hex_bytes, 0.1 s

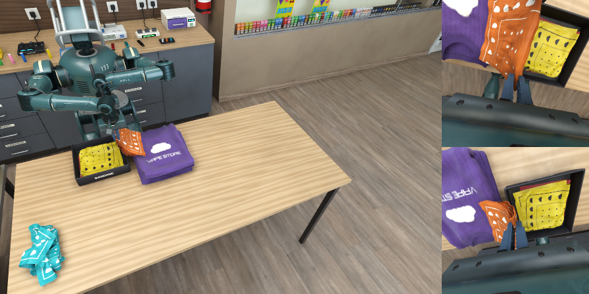R -442 902 911, -5 99 9, -90 -1 -43, 5. L -501 903 1039, 5 99 -10, -90 0 -43, 9. Base. Camera 1102, 4 72 70, 100 -6 0

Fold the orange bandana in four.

80087B812800800800F5E7FC876810800800800F43800800800
